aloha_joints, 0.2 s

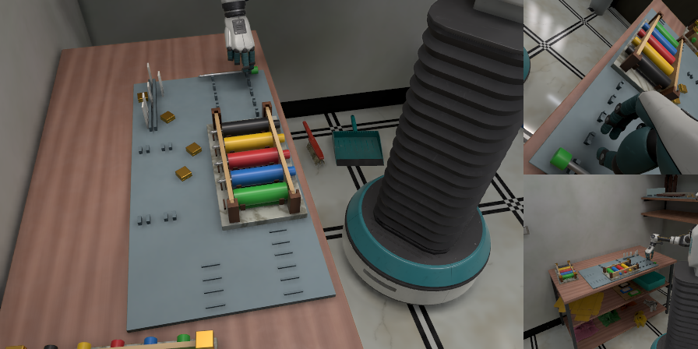R joints 11 59 76 85 -81 -68, 385 -543 901, -8 -10 -99, 58 80 -13, 17, tips 15 31 124, 23 62 125, 7 63 125, -10 40 66, -21 39 59. Torso joints 408. Base. Camera 1203 211 1621, -52 -44 -73, -64 77 -1
[0.185, 1.038, 1.320, 1.485, -1.415, -1.187, 0.18, 0.015, 0.031, 0.124, 0.023, 0.062, 0.125, 0.007, 0.063, 0.125, -0.010, 0.040, 0.066, -0.021, 0.039, 0.059, 0.408, 0.000, 0.000, 0.000]

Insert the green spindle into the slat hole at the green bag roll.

[0.359, 0.966, 1.075, 1.345, -1.484, -1.301, 0.18, 0.015, 0.031, 0.124, 0.023, 0.062, 0.125, 0.007, 0.062, 0.125, -0.010, 0.040, 0.066, -0.021, 0.039, 0.059, 0.408, 0.000, 0.000, 0.000]
